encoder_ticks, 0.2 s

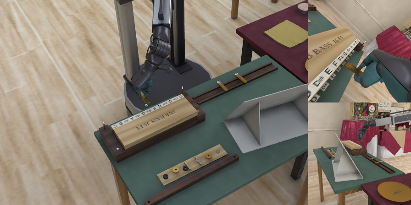R joints 33 78 150 -34 -60 67, 584 -442 112, -1 1 -100, 4 -100 -1, 0, tips 15 36 122, 16 63 122, 7 33 70, -8 28 65, -17 31 56. Torso joints 696. Base. Camera 1743 -938 1334, -64 30 -71, 48 87 -7
2422,2934,150,1660,1362,2814,0,15,36,122,16,63,122,7,33,70,-8,28,65,-17,31,56,696,0,0,2048

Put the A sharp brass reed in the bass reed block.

2469,2927,174,1660,1391,2787,1,17,50,116,18,49,118,7,32,70,-8,28,64,-17,31,57,696,0,0,2048
